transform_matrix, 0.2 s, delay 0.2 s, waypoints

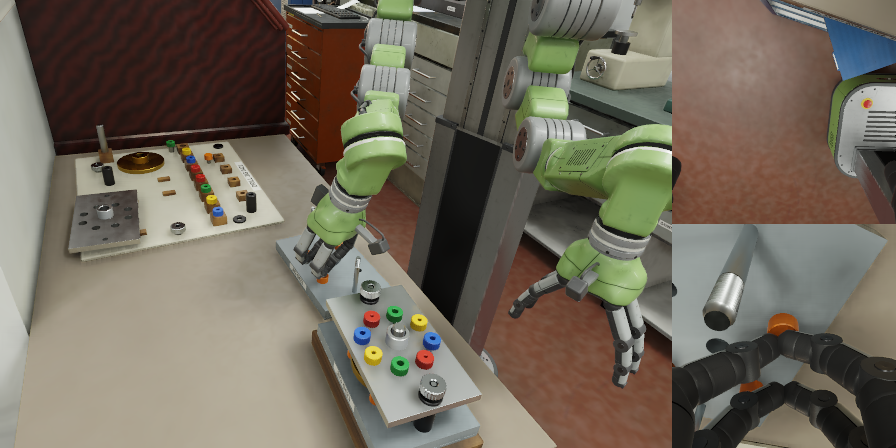R 520 114 51, 7 -32 -94, 98 20 0, 0, tips 16 -8 145, 18 4 144, -18 5 146, -18 -6 146. L 353 465 75, 0 0 -100, 0 -100 0, 126, tips 18 74 147, 18 -74 147, -18 -74 147, -18 74 147. Base. Camera 914 590 520, -57 -63 -53, -77 64 7
right matrix: -0.190 0.979 0.068 0.520 0.925 0.202 -0.321 0.114 -0.328 0.001 -0.945 0.051; gripper: 0.000; thumb: 0.016 -0.008 0.145; index: 0.018 0.004 0.144; middle: -0.018 0.005 0.146; ring: -0.018 -0.006 0.146
left matrix: 1.000 0.000 0.003 0.353 0.000 -1.000 0.000 0.465 0.003 0.000 -1.000 0.075; gripper: 0.126; thumb: 0.018 0.074 0.147; index: 0.018 -0.074 0.147; middle: -0.018 -0.074 0.147; ring: -0.018 0.074 0.147
base: 0.000 0.000 0.000

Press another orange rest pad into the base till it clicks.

right matrix: -0.183 0.981 0.062 0.520 0.919 0.193 -0.345 0.114 -0.350 -0.006 -0.937 0.051; thumb: 0.017 -0.011 0.146; index: 0.018 0.010 0.146; middle: -0.018 0.009 0.145; ring: -0.018 -0.009 0.145
left matrix: 1.000 0.000 -0.001 0.358 0.000 -1.000 -0.001 0.469 -0.001 0.001 -1.000 0.073
base: 0.000 0.000 0.001
